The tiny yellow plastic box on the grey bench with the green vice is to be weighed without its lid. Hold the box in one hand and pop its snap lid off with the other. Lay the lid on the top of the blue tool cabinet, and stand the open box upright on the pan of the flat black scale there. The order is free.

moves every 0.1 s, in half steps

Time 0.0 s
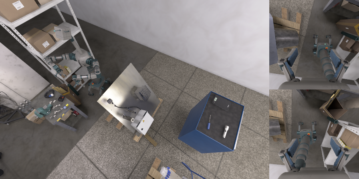C559 R190887549499600499406500534096e134845606 L272891503501600500406501535096e347850526

R501498502 L501498502
B504501498
B514505492
B527509484
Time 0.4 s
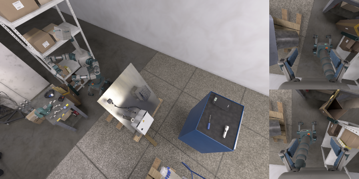C559 R189886549499600499406500535096e134846604 L270890502500600499407501536096e346850522

B539513476
B549515471
B556517467
R503496501 B558518465
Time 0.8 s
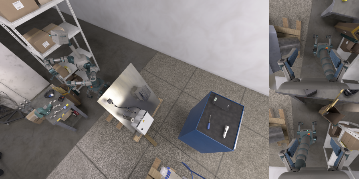C559 R180887531499600499410500544096e130846594 L256891476501600500411501545096e335850495

B557518465
B553516468
B546513473
L499494508 B535511479
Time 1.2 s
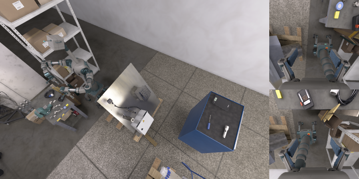C559 R171887517499600500414499551096e126846584 L242891456500600500415500552096e320850465

B522507486
B509503494
hold
hold
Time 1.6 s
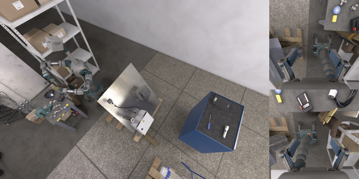C559 R167887514499600500415500553096e124846582 L237891452501600500416501554096e316849458

hold
hold
hold
hold
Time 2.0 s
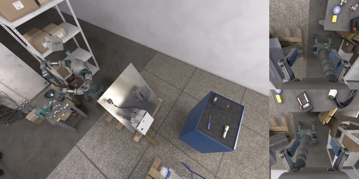C559 R167887514499600500415500553096e124846582 L237891452501600500416501554096e316850458

hold
hold
hold
R507508486500500500460
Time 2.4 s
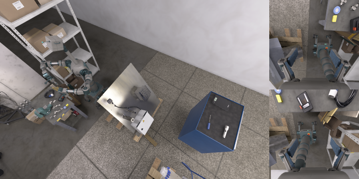C559 R167887514499600499415500553096e124846581 L237891452500600500416501554096e316850458

R514520470500500500460
R522534446500498500460
R528546431500498500462
R531552423
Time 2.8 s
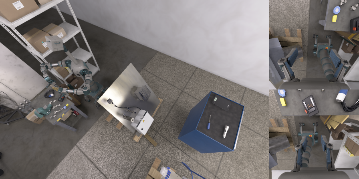C559 R172895502500600500415500553044e127848570 L237891452501600500416501554096e316850458

R533552422498498501500
R531552420e540520421
R531554420498498501500
R533552422
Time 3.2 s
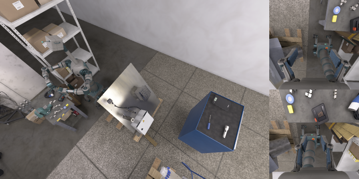C559 R179907484500600501414499551044e135852554 L237891452500600500416501554096e316849458

R533556422
R530554421497498500500
R530554421
R530554421497498503500
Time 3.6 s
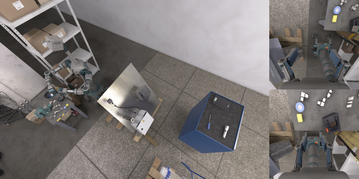C559 R186918468501600501414500551044e147860539 L237891452500600500416501554096e316849458

R528554423497498503500
R530552424
R526550430496498501500
R521540445
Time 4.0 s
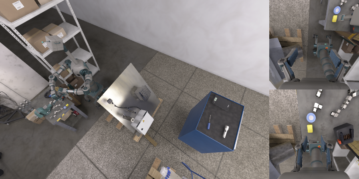C559 R193932450500600501413499549044e164868527 L237891452500600500416501554096e316849458

R514526461
R506510482
R500500497
hold
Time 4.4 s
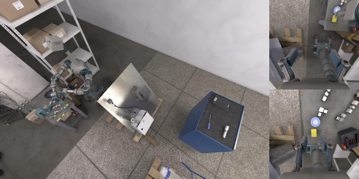C559 R194934446500600500413500549044e172871523 L237891452500600500416501554096e316849458

hold
hold
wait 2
R500494506
hold
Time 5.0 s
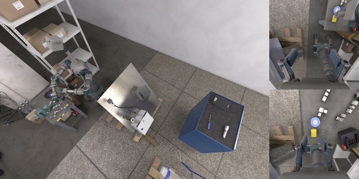C559 R194934446500600500413500549044e171871524 L237891452500600500416501554096e316849458

R500494506
hold
hold
R502510509
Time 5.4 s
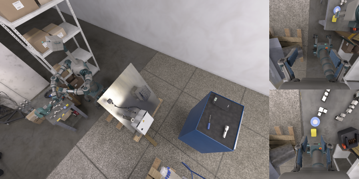C559 R194934446500600500413500549044e171871524 L237891452500600500416501554096e316849458

R506528513
R509546516
R510558518502498499500
R507556515
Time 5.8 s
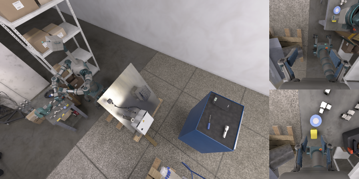C559 R196943449500600500413500549044e170876524 L237891452500600500416501554096e316849458

R505546509
R501532504
R500522506
R500510506
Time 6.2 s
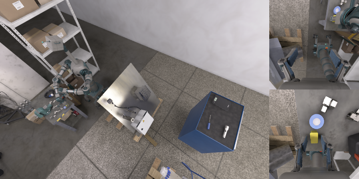C559 R197952450500600501413500549044e171880524 L237891452500600500416501554096e316849458

hold
hold
R500496503
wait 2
R498498504498500501473
hold
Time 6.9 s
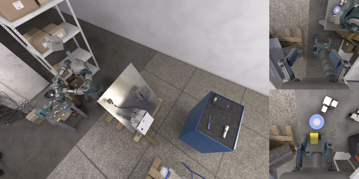C559 R197953449500600501413500549044e171881525 L237891452500600500416501554096e316849458

hold
hold
hold
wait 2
R501496504499500498490
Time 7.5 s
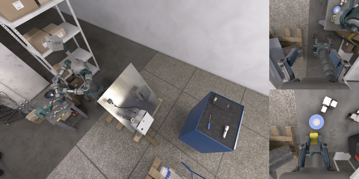C559 R197953449500600500413500549024e171881525 L237891452500600500416501554096e316849458

hold
hold
R500496503
hold
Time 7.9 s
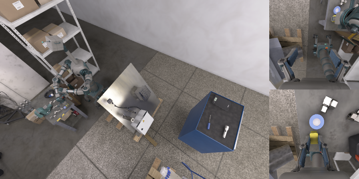C559 R197953449500600500413501549024e170881525 L237891452500600500416501554096e316849458

hold
hold
R498490504 L495496504497504505466
R498482504 L493496504496508511500
R500472503 L488496505494512518500
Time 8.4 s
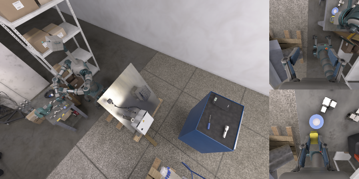C559 R196951449500600500413500549024e170880525 L236891452496600498418498557080e317850458

R501464504 L484498506493516525500
R501454504 L481498506491520529500
R498448504 L483496504491520529500
R497446508503498500500 L483496504491520529500
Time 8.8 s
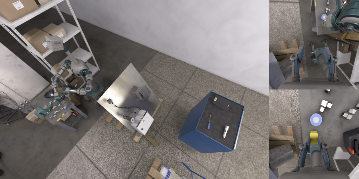C559 R197943450500600499413500549024e168875525 L233891453476597494428486568062e324853459

R495444510 L481496506491520529500
R492444512 L481496506492520531500
R489444515 L481496506492520531500
R487446516 L481496506491520529500
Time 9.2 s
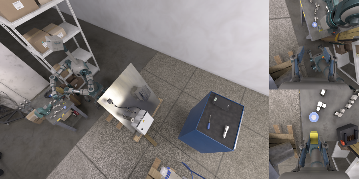C559 R195931451500600500412500548024e165869527 L229891453455589494443476579062e332859460

R484448519500498500500 L481496506491518529500
R481450521 L481496506491518529500
R481452524 L480496507491520529500
R481452524502498499500 L478496508491520529500
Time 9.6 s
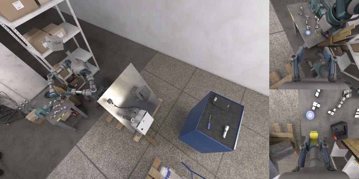C559 R192922455499600500412500547024e159863530 L225891454438578496458472587062e338864462

R480452525 L474496509491520529500
R478452524500498500500 L472496511491520529500
R478454524500498500500e483470517 L471496512491520529500
R480454525e486472515 L466496513492520531500
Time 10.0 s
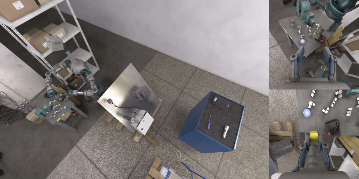C559 R187911460500600500411500545024e154857534 L219891456421561503481471594062e340869463

R480452525502498499500 L464496513492520531500
R480452525 L461496516491520529500
R480452525500498500500 L459498520491518529500
R477452525500498500500 L458496518491518529500e474532491
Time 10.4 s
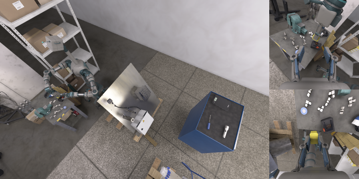C559 R182901465500600500410500544024e149852539 L210890459411543513502475597062e338876463

R478452524 L456496519491520529500
R478452524 L455496521491520529500
R480454525500498500500 L455496521491520529500
R480454525 L455498521491520529500
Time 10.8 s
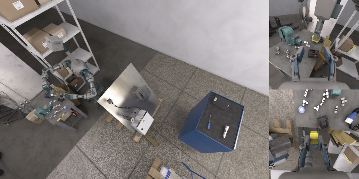C559 R177892469500600500410500543024e146847544 L201890462406524525521484596062e331886461

R481456524500498500500 L455498521491518529500
R483460520 L456498519492518528500
R486468517502498499500 L459496520492518528500
R491476513 L468496517493514522500
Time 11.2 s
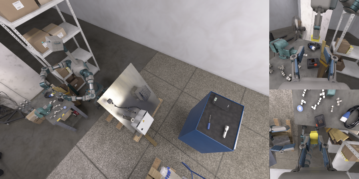C559 R174884473500600500409500542024e144844547 L192890466407506537537495593062e319902463

R494482511 L476496512495510515500
L488496508497506508500
hold
R500498503
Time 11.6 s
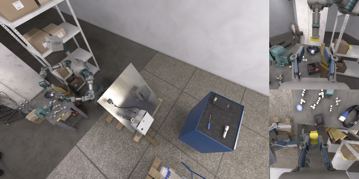C559 R173882474500600500409500542024e143843548 L188889467409500542542500591062e314908464

hold
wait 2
L501496504
L500494506e499494498
L500494506
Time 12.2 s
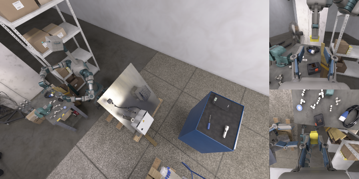C559 R173882474500600500409500542024e143843548 L188889468409500542542500591062e314907464

hold
hold
hold
R500494503 L500494503
R501482504498500501500e505498493 L501482504e483520514
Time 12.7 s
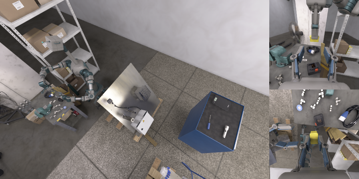C559 R173881474500600500409500542024e143843548 L188889468409500542542500591062e314907464

R501466504e505490493 L501466504e474526528
R501454504e509480492 L500454506e469514532
R501446504e511472491 L500446506e467500529
R501448504e510470494 L498448504e471492525
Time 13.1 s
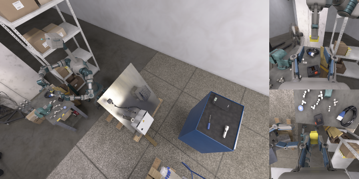C559 R173871474500600500409500542024e144838547 L189878468409500542542501591062e309909470

R500456503e509470495 L498456504e476484521
R498460501e509470495 L498462504e480480520
R500460503e509470495 L500460503e480478520
R501458504e507468496 L500458503e479476518
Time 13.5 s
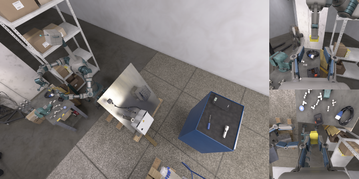C559 R173862474500600500409500542024e146831547 L189870468409500541541501591062e305905474

R500456503e509466495 L500454503e478476517
R500462503e508472493 L500460503e479478518
R500468503e506474495 L498468504e479480521
R500478503500500500500e503482495 L500480503e480486523
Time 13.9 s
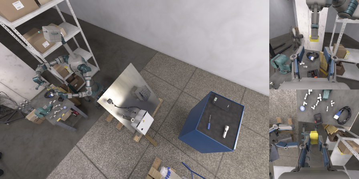C559 R173855474500600500409500542024e146824547 L188862468409500541541501591062e301900478

L500490503e482498516
L500498503503500500500
hold
L500494503500500500500
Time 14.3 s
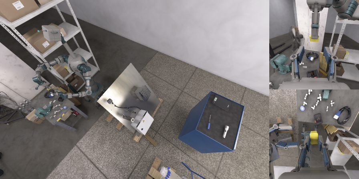C559 R173855474500600500409500542024e146823547 L188862468409500541541500591062e300900480

hold
R501496504 E501500
E510499
E529496
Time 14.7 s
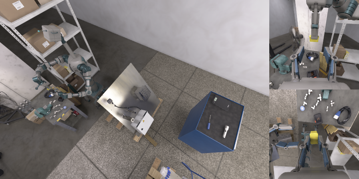C559 R173855474500600500409500542024e146823547 L188862468409500541541500591062e300900480

E555492
E583488
E609484
E632481
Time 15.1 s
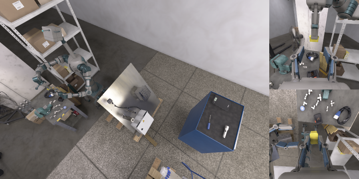C559 R173855474500600500409500542024e146823547 L188862468409500541541500591062e300900480

E651478
E664477
E672475
E674475
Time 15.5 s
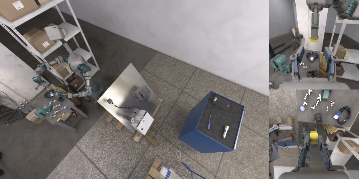C559 R173855474500600500409500542024e146823547 L188862468409500541541500591062e300900480

E670476
E660477
E645479
E625482
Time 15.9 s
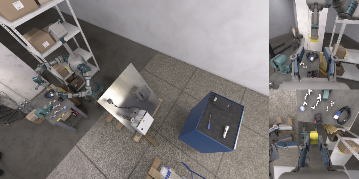C559 R173855474500600500409500542024e146823547 L188862468409500541541500591062e300900480

E601486
E573490
E544494
hold
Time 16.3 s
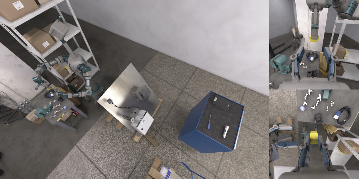C559 R173855474500600500409500542024e146823547 L188862468409500541541500591062e300900480

hold
hold
hold
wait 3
B498500500
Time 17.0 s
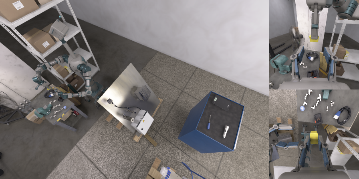C559 R173855474500600500409500542024e146823547 L188862468409500541541500591062e300900480

B493500500
B488500500
B483500500
B478500500
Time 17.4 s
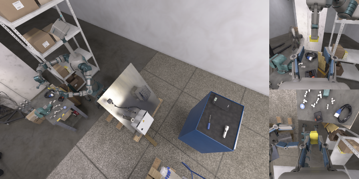C559 R176855479500600500409500542024e149823551 L191862473409500541541500591062e302900484

B473500500
B468499500
B463499500
L501496504 B459500500
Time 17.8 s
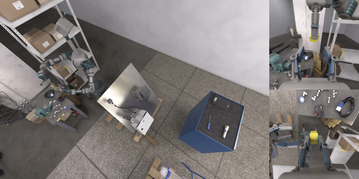C559 R183855491500600500409500542024e156823563 L199862485409500541541500591062e309900496

B455500500
B451499501
B447499501
B443500500
